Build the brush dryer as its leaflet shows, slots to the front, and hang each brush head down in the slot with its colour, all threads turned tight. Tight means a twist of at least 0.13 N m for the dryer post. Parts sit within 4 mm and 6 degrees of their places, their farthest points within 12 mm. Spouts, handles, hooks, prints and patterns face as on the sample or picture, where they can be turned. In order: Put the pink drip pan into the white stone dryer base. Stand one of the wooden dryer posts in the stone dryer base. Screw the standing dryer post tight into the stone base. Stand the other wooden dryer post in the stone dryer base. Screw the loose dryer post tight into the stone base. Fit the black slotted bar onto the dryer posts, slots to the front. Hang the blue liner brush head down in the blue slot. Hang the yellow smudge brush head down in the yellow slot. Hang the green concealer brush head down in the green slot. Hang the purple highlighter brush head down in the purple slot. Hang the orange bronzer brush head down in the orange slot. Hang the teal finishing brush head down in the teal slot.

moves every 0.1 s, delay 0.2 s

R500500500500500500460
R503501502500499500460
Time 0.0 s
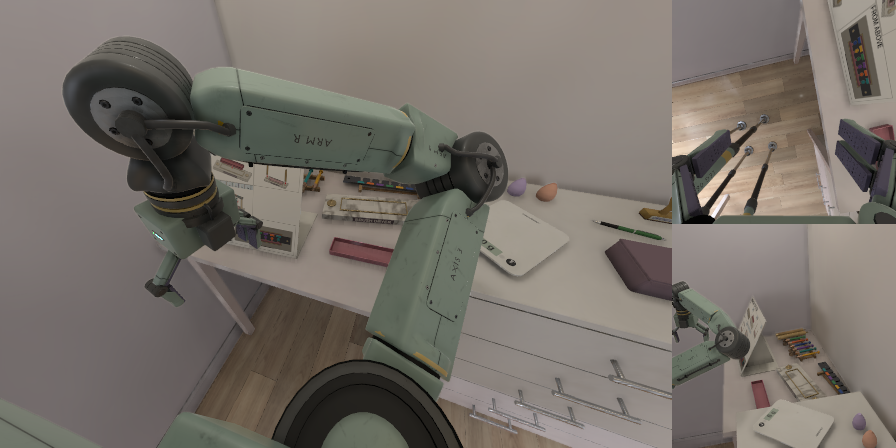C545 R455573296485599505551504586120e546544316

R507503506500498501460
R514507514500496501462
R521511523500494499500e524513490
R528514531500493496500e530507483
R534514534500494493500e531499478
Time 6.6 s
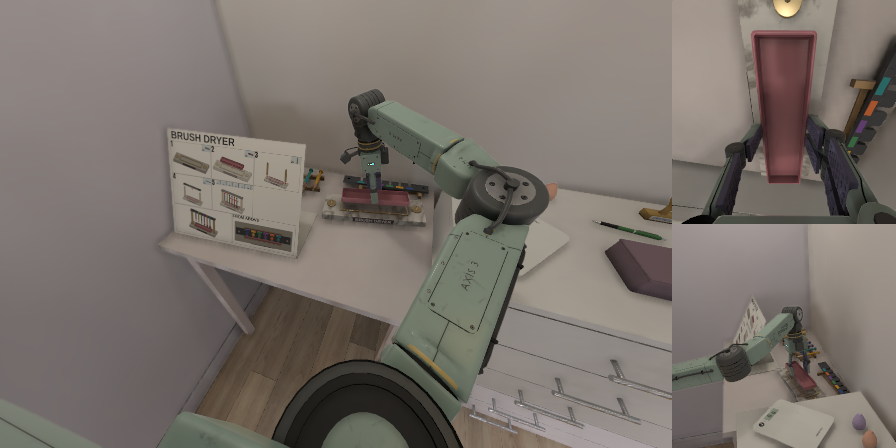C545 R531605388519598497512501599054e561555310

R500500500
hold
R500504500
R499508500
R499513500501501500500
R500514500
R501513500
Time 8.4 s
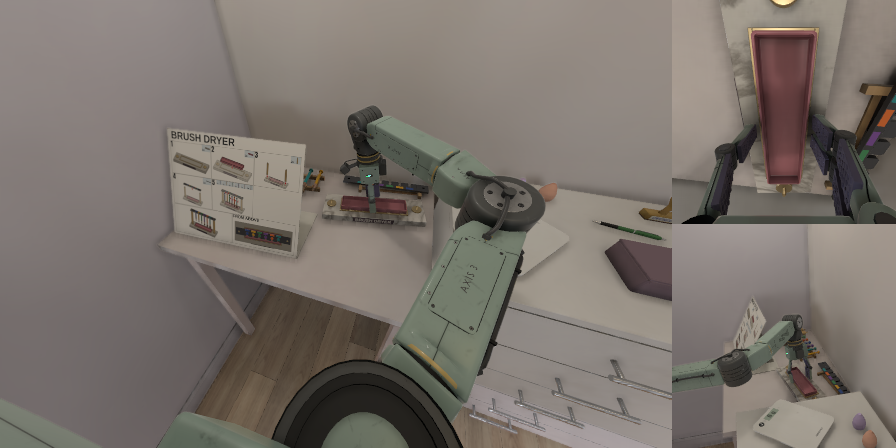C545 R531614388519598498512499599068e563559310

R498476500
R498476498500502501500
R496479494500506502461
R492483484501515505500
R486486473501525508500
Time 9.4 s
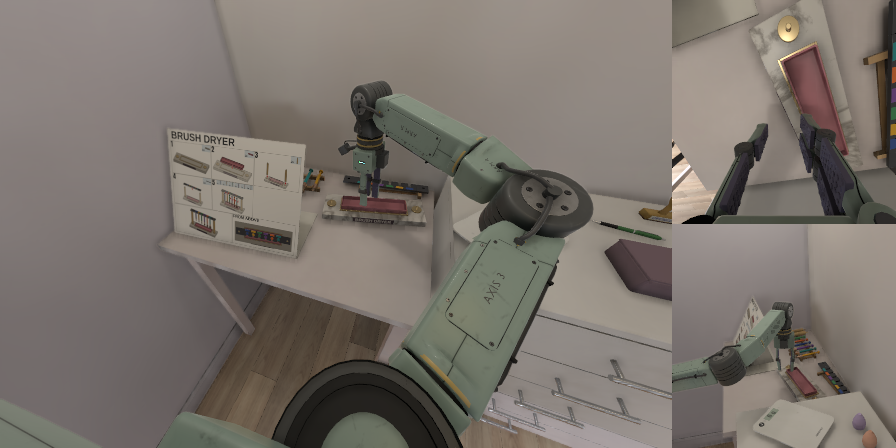C545 R523599373504600493557504582036e569552302

R483510464494532504500e516506482
R488507475496523503500e512505486
R493505484498516502500
R497502493499508501500
R499501497
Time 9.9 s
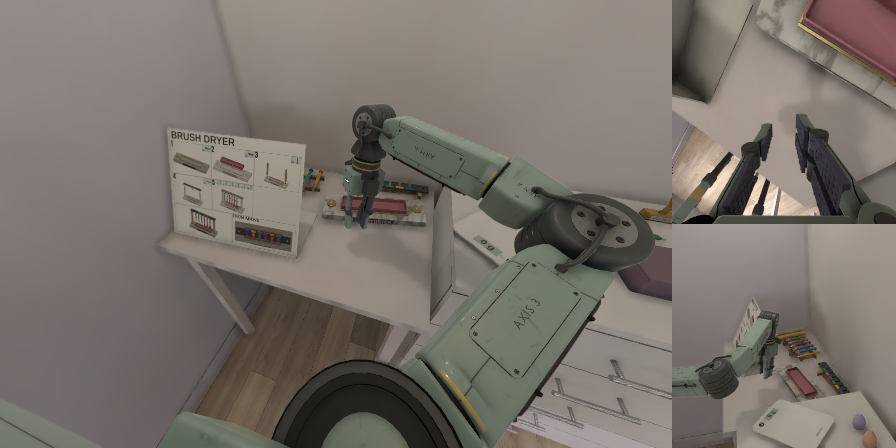C545 R514604353489598486593516534029e577554292

hold
hold
R500498500
R500491500e500491500
R500482500e500482500
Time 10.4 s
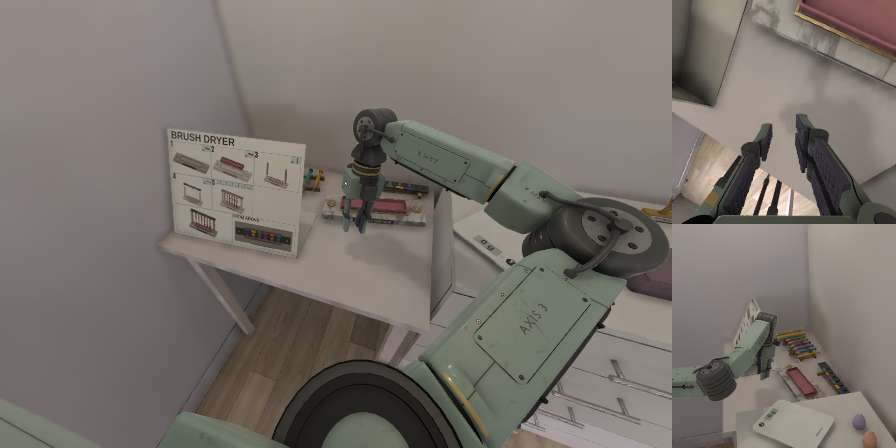C545 R513604351487598486595517527029e578554291

R500476500e500476500
R500476500e500476500
R500479500e500477500
R500484500e500483500
Re500491500
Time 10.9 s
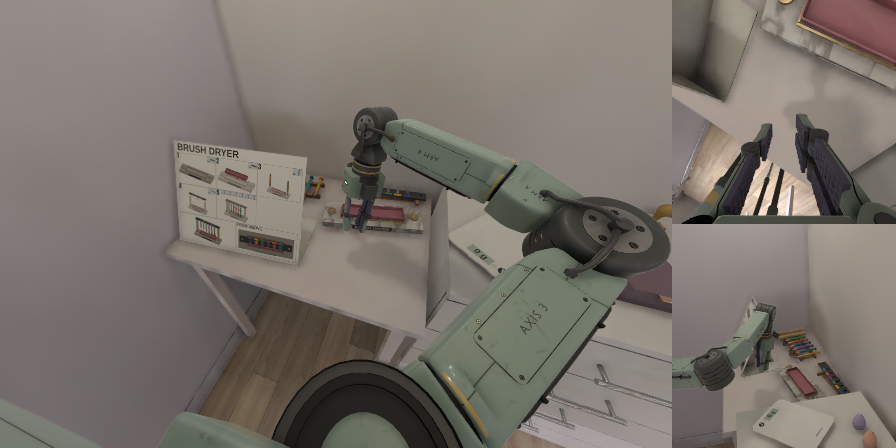C545 R513604351487598486595517527029e578555291

hold
hold
hold
hold
hold
B501503498
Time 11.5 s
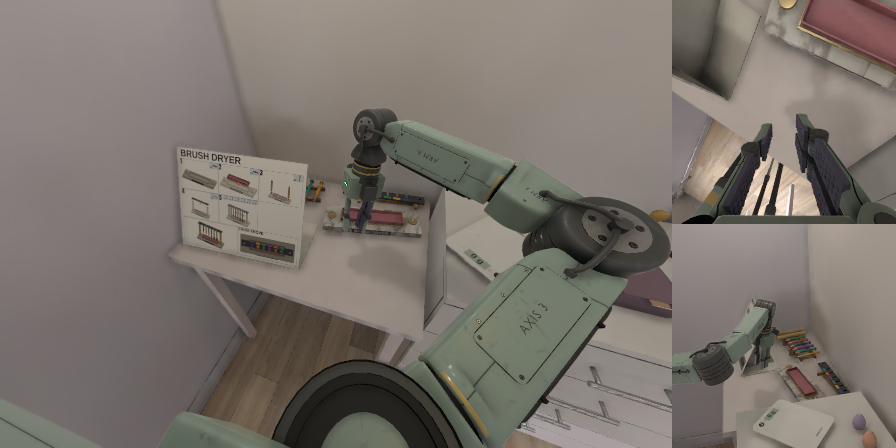C545 R513604351487598486595517527029e578553291

B504508495
B507513492
B509519489
B511524486
B514528483
B516531481
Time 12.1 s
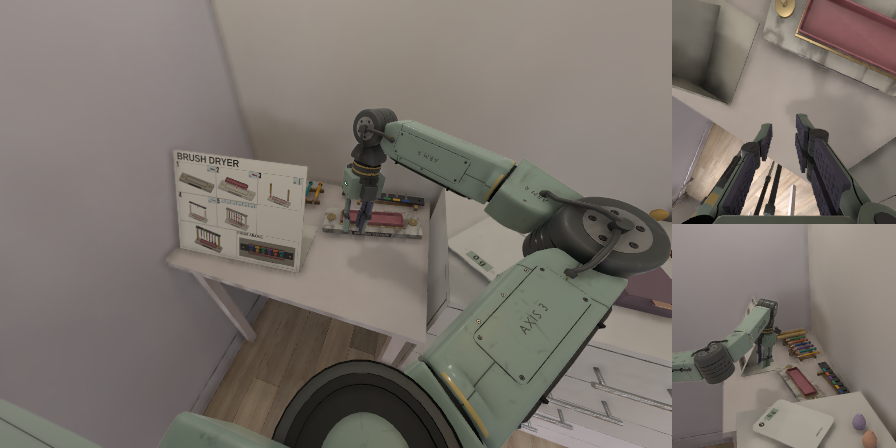C545 R513604351487598486595517527029e578553291

B518535479
B519538477
B520540476
B521542475
B522543473
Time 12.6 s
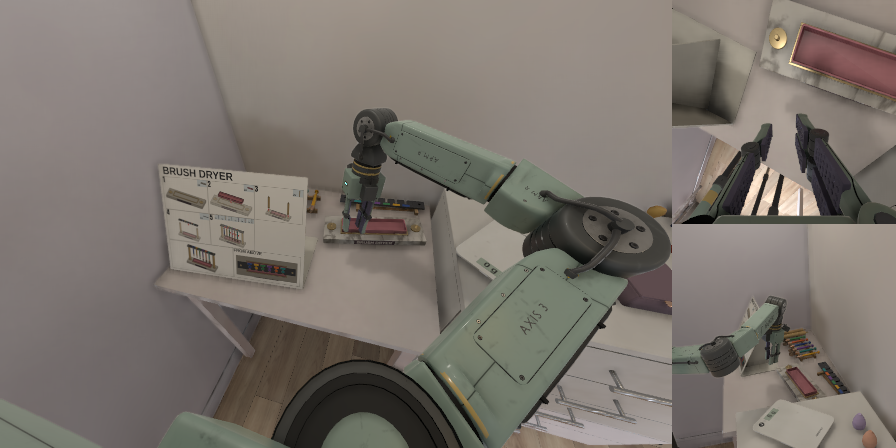C545 R513604351487598486595517527029e578553291

B522543474
B522543473
B521543474
B521541475
B519538477
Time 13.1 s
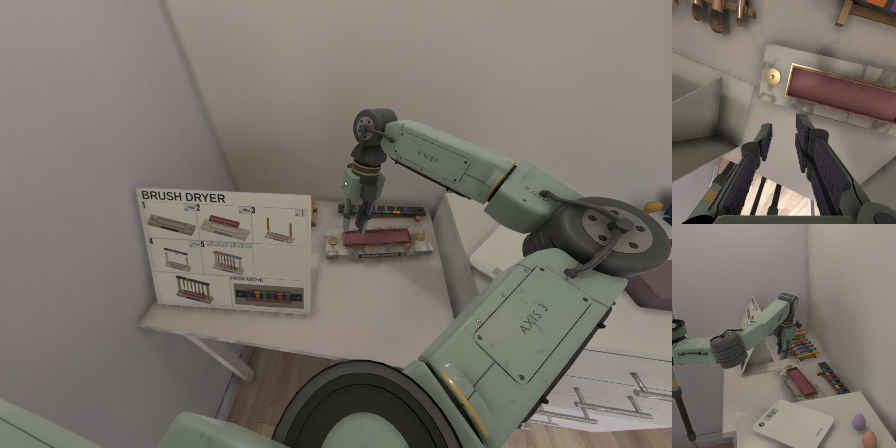C545 R513604351487598486595517527029e578553291

B518535479
B516533480
B514529482
B512524485
B510520488
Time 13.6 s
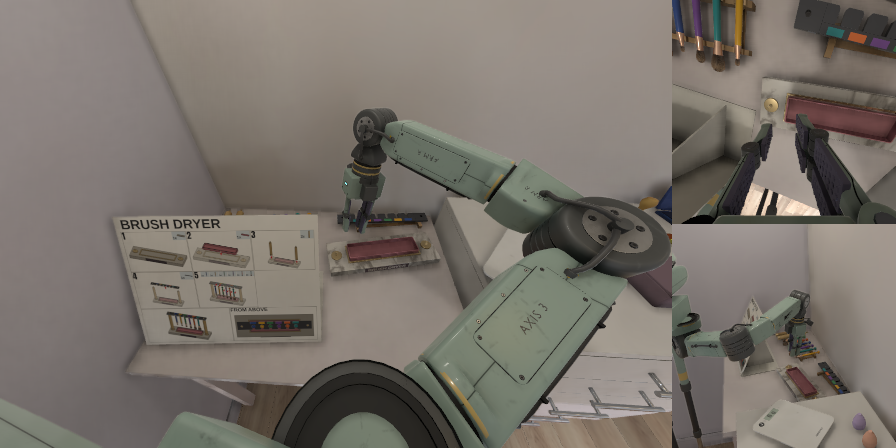C545 R513604351487598486595517527029e578553291

B507515491
B505510494
hold
hold
hold
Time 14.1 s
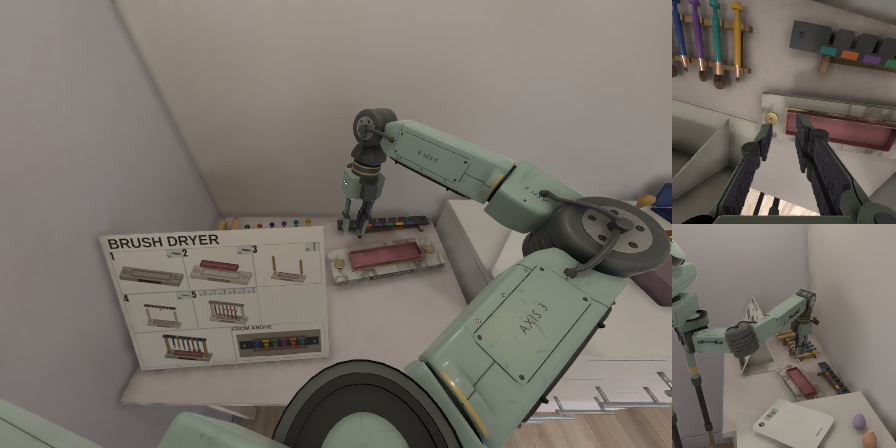C545 R513604351487598486595517527029e578553291

hold
hold
R495500501500504501500
R488499503501507502500
R475499506501507502500
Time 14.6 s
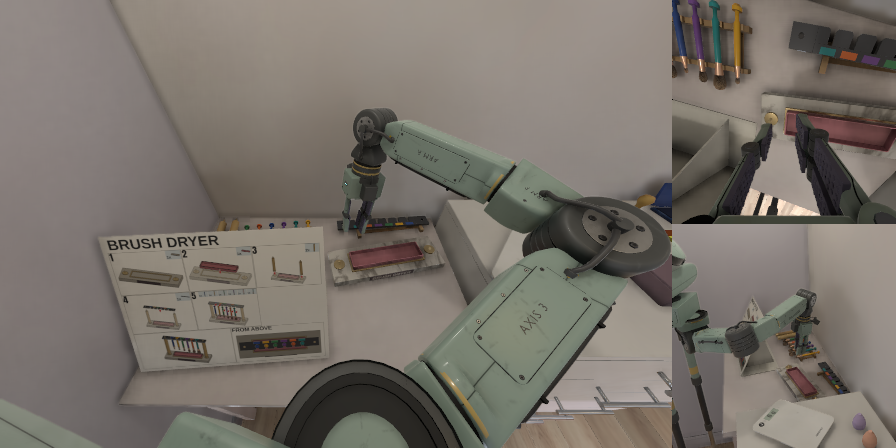C545 R513604351487598486595517527029e578553291

R462500509501506502500
R453502511500505502500
R448503511500503502500
R446504510500502501500
R446504508
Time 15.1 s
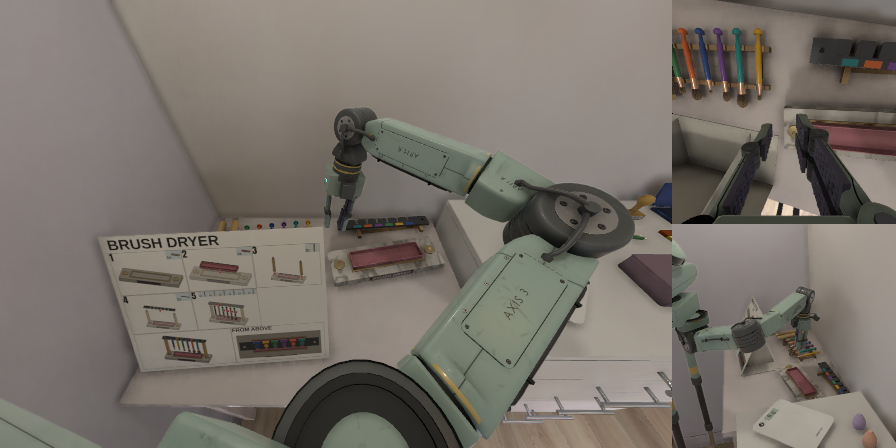C545 R498604355482598489597520516029e572552298

R446504506500501501500
R446505505
R445506503
R445506502501499501500
R447507501
